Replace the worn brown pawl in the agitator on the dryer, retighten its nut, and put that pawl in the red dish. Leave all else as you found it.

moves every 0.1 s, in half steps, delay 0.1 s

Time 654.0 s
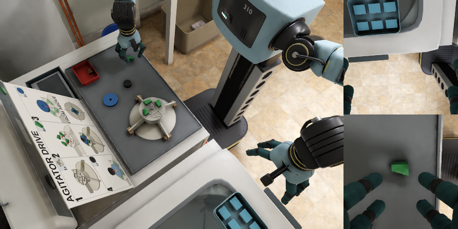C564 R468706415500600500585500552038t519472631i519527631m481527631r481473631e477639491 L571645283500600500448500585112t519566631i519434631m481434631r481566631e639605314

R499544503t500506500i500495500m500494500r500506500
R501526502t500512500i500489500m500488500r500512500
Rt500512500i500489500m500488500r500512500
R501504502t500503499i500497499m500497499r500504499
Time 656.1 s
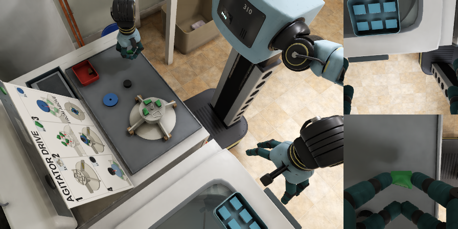C564 R469701414500600500585500553018t519484631i519518631m481506627r481494627e477638490 L571645283500600500448500585112t519566631i519434631m481434631r481566631e639605314

R541422406
R546436395500496500500
R550444388499496498500
R551448385499496498500e495474378
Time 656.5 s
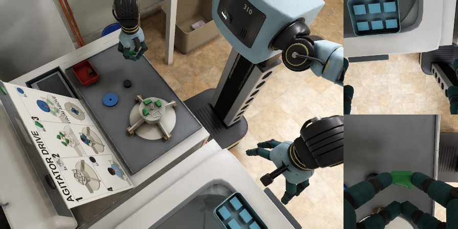C564 R474687400500600500584500554018t519484631i519518631m481506627r481494627e473634477 L571645283500600500448500585112t519566631i519434631m481434631r481566631e639605314

R553454385499496498500
R553460385498496501500
R553468382498496501500
R555478381498496501500
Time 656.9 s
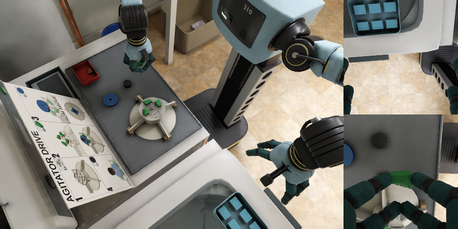C564 R483679381500600501583499556018t519484631i519518631m481506627r481494627e473630456 L571645283500600500448500585112t519566631i519434631m481434631r481566631e639605314

R554488379498496501500
R554494379498496501500i500479491r500508496e555488381
R554498379496496502500
R552504383496496502500
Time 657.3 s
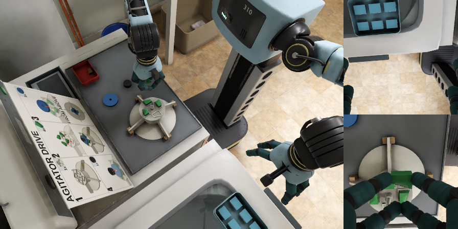C564 R491676360500600501581499558018t519484631i519518631m481506627r481494627e480628435 L571645283500600500448500585112t519566631i519434631m481434631r481566631e639605314

R549514391496496502500
R534528423
R519538459
R504532487
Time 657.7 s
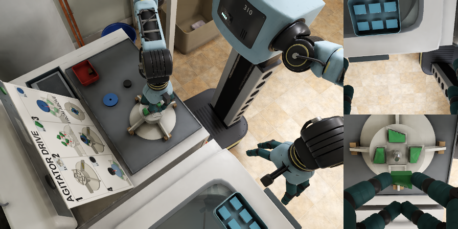C564 R500678342500600501580499560018t519484631i519518631m481506627r481494627e492628418 L571645283500600500448500585112t519566631i519434631m481434631r481566631e639605314

hold
hold
hold
hold
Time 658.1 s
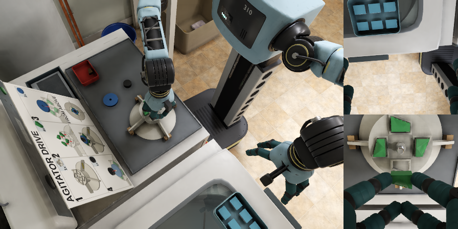C564 R500682340500600500580500560018t519484631i519518631m481506627r481494627e493630416 L571645283500600500448500585112t519566631i519434631m481434631r481566631e639605314

R501520502
R499538503499502498500
R497552504
R498550505
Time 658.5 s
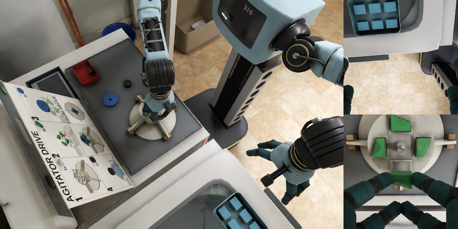C564 R500685340500600500580500560018t519484631i519518631m481506627r481494627e493632416 L571645283500600500448500585112t519566631i519434631m481434631r481566631e639605314

R500540504
R502526504
R502514504
hold
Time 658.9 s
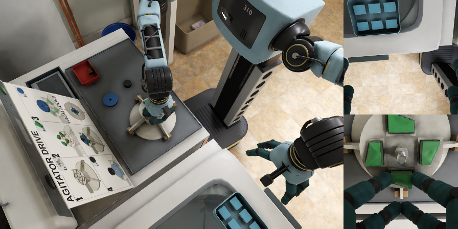C564 R500692340500600500580500559018t519484631i519518631m481506627r481494627e493636417 L571645283500600500448500585112t519566631i519434631m481434631r481566631e639605314

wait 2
Rt500509497i500484494m500494497r500506497
R499500503t500503499i500495498m500498499r500502499
Rt500499500i500501500m500501500r500499500
R499496503t500497500i500503500m500503500r500497500
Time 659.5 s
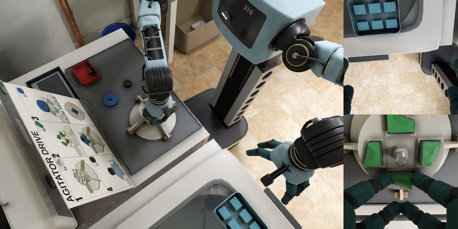C564 R500692340500600500580500559020t519483631i519519631m481507627r481494628e493636416 L571645283500600500448500585112t519566631i519434631m481434631r481566631e639605314

R500474504t500495500i500504500m500505500r500495500e499480498
R493448508t500498500i500501500m500506501r500494501
R474422520t500493500i500507500m500513502r500487502
R450412533t500495500i500505500m500512503r500487503
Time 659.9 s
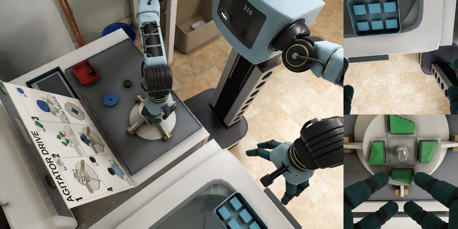C564 R498686340500600500580500559029t519478631i519523631m481514628r481486629e492632417 L571645283500600500448500585112t519566631i519434631m481434631r481566631e639605314

R421428548t500490500i500509500m500516502r500483502
R398454560t500496500i500504500m500510501r500490501
R386480566t500492500i500508500m500512501r500488501
R382498568t500495500i500505500r500493501
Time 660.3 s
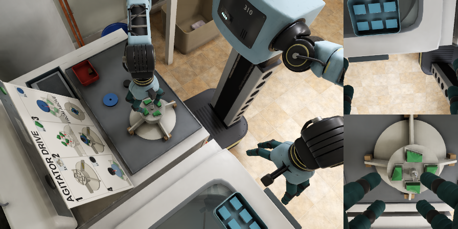C564 R486677347500600499580500559043t519470631i519530631m481527630r481472631e487628423 L571645283500600500448500585112t519566631i519434631m481434631r481566631e639605314

R383514570501500502500t500493500i500507500m500509500r500492500e464504557
R387528568i500505500m500506500r500494500e470508550
R392548565t500497500
R400568559
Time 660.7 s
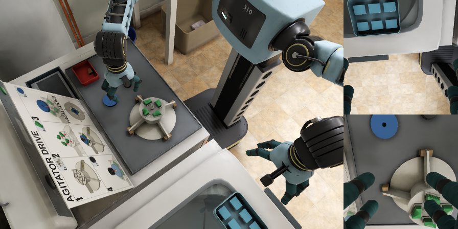C564 R467680358500600500580500559057t519463631i519537631m481537631r481464631e481629433 L571645283500600500448500585112t519566631i519434631m481434631r481566631e639605314

R411586553
R426594543
R451588532
R475570517
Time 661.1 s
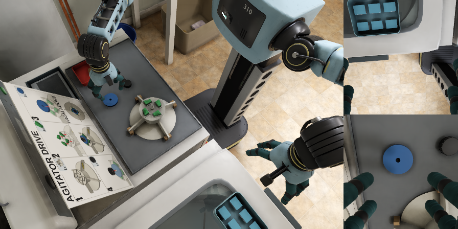C564 R451695366501600500580500559059t519462631i519538631m481538631r481462631e478637438 L571645283500600500448500585112t519566631i519434631m481434631r481566631e639605314

R493544508
hold
hold
hold
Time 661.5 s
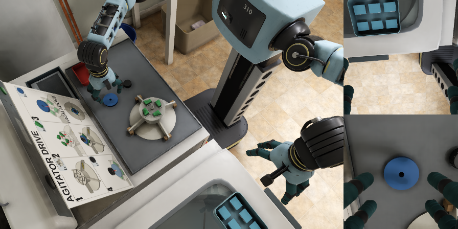C564 R450701367500600500580500559059t519462631i519538631m481538631r481462631e478639439 L571645283500600500448500585112t519566631i519434631m481434631r481566631e639605314

hold
R500516504t500501500i500499500m500499500r500501500
R500536504t500504500i500493500m500493500r500507500
R500556504t500501500i500499500m500499500r500501500
R502566504t500504499i500494499m500494499r500506499
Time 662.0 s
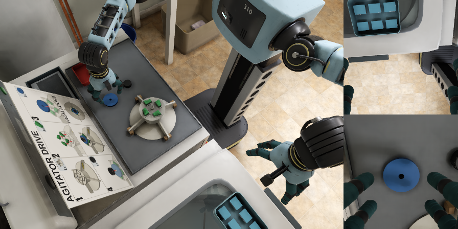C564 R450703367500600500580500559056t519464631i519536631m481536631r481464631e478641439 L571645283500600500448500585112t519566631i519434631m481434631r481566631e639605314

R502560504500502500500t500499500i500501500m500501500r500499500
R502544504t500505500i500495500m500495500r500505500e507516487
R502526504i500495500m500495500r500505500
Rt500505500i500495500m500495500
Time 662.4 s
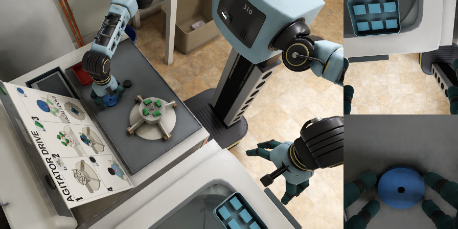C564 R450714367500600500581500559048t519467631i519532631m481532631r481468631e480645437 L571645283500600500448500585112t519566631i519434631m481434631r481566631e639605314

Rt500505500i500501500m500500501r500501500
Rt500501500i500499500m500499500r500502500
Rt500504499i500493499m500493499r500508499
Rt500505499i500490498m500491498r500510498
hold
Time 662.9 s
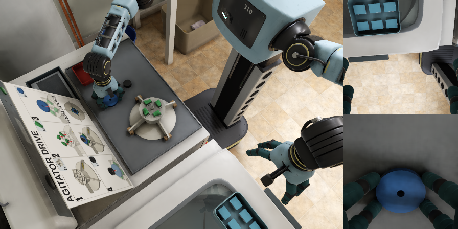C564 R450714367500600500581500559043t519470631i519530631m481529631r481470631e480645437 L571645283500600500448500585112t519566631i519434631m481434631r481566631e639605314

hold
R499502503i500492499r500508499
R499500503
R499490503
R499476503
R499464503
R502462504
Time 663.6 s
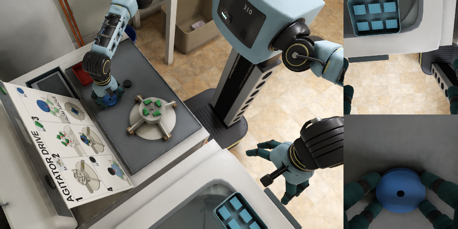C564 R450712367500600500581500559042t519471631i519529631m481529631r481470631e480645437 L571645283500600500448500585112t519566631i519434631m481434631r481566631e639605314

R505472504
hold
hold
R499498503
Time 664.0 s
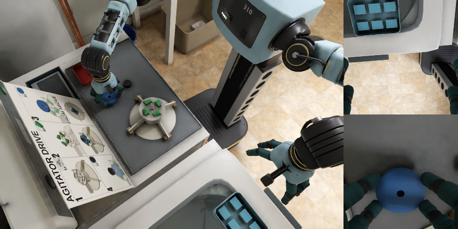C564 R450708367500600500581500559042t519471631i519529631m481529631r481470631e479643438 L571645283500600500448500585112t519566631i519434631m481434631r481566631e639605314

R499498503
hold
R504482503
R505456502
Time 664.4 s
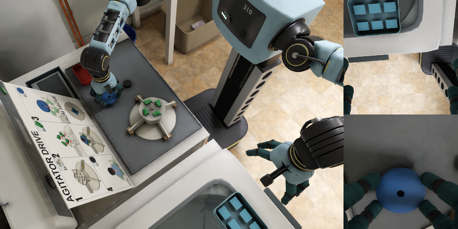C564 R450708367500600500581500559042t519471631i519529631m481529631r481470631e479643438 L571645283500600500448500585112t519566631i519434631m481434631r481566631e639605314

R512424498
R526398493
R544386486e497444499
R565388477
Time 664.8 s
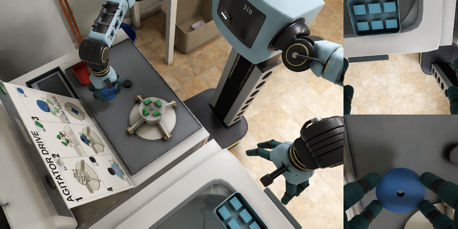C564 R452696366500600500581500559042t519471631i519529631m481529631r481470631e478638439 L571645283500600500448500585112t519566631i519434631m481434631r481566631e639605314

R584400470
R600418462
R613438457
R622460452
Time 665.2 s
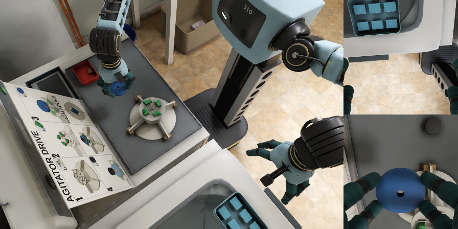C564 R466680361499600500581501559042t519471631i519529631m481529631r481470631e478630437 L571645283500600500448500585112t519566631i519434631m481434631r481566631e639605314

R625478450
R625492450e534492444
R606506461
R574520473
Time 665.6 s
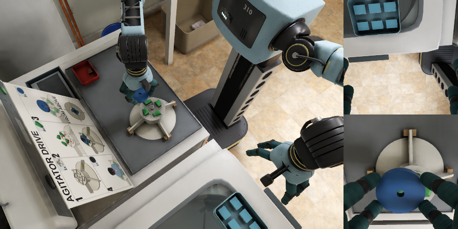C564 R486677352499600500581500559042t519471631i519529631m481529631r481470631e483628430 L571645283500600500448500585112t519566631i519434631m481434631r481566631e639605314

R541526488
hold
hold
R502502504
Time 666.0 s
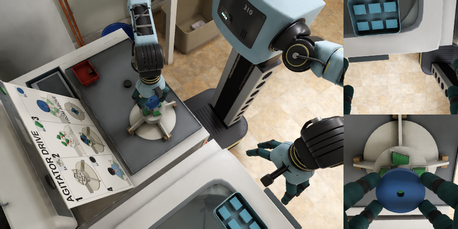C564 R493680349500600500581500559042t519471631i519529631m481529631r481470631e485629426 L571645283500600500448500585112t519566631i519434631m481434631r481566631e639605314

hold
hold
R502514504
R502528504
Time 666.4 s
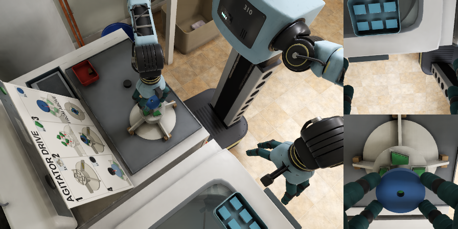C564 R493681349500600500581500559042t519471631i519529631m481529631r481470631e485630426 L571645283500600500448500585112t519566631i519434631m481434631r481566631e639605314

R502538504
R501538502
R501534502
R502530504
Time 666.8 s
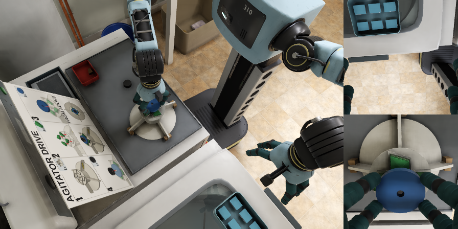C564 R493687349500600500581500559042t519471631i519529631m481529631r481470631e485633426 L571645283500600500448500585112t519566631i519434631m481434631r481566631e639605314

R502520504
hold
hold
hold
